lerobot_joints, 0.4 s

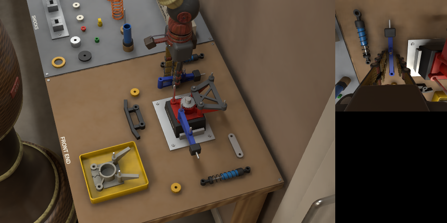R joints -11 36 34 75 -1 37 -15, 637 117 26, -5 -2 -100, 45 -90 0, 26. Torso joints 341. Camera 738 -822 1191, -7 57 -82, 99 15 2
{"j1.pos": -11.1, "j2.pos": 36.5, "j3.pos": 33.8, "j4.pos": 75.3, "j5.pos": -1.0, "j6.pos": 36.9, "j7.pos": -14.5, "grip.pos": 20, "t1.pos": 341.3}

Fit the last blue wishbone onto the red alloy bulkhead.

{"j1.pos": -11.2, "j2.pos": 36.3, "j3.pos": 34.1, "j4.pos": 75.6, "j5.pos": -1.1, "j6.pos": 36.0, "j7.pos": -14.4, "grip.pos": 5, "t1.pos": 341.3}
